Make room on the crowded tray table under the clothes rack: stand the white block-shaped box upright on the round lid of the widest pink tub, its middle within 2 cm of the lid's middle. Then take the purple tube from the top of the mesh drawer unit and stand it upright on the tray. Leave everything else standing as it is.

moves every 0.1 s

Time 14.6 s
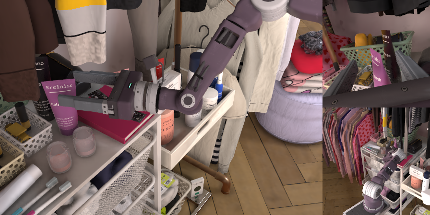C540 R449614404402500517517500598076e551567410

R479501504
R486500503
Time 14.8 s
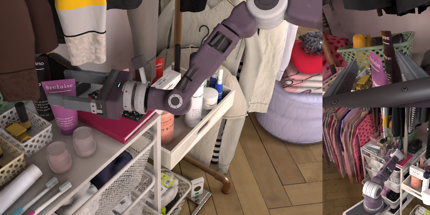C540 R444615405402499519519500598076e550570407

R493500501
hold
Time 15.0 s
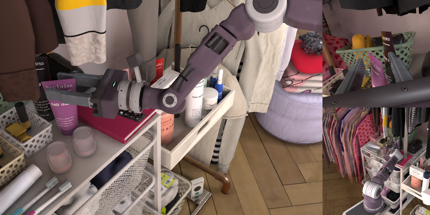C540 R442615406402500519519500598048e550570406

hold
R500500501500500500460
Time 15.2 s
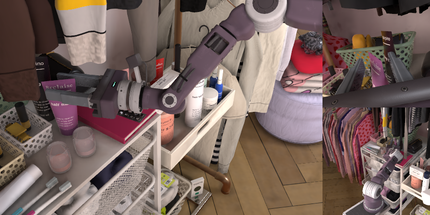C540 R442615406402500519519500598048e549570406

hold
hold
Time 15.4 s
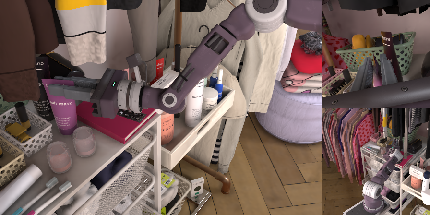C540 R442615406402499519519500598012e550570406

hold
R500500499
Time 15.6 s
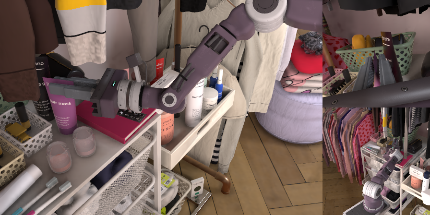C540 R442615406402500519519500598013e550570406

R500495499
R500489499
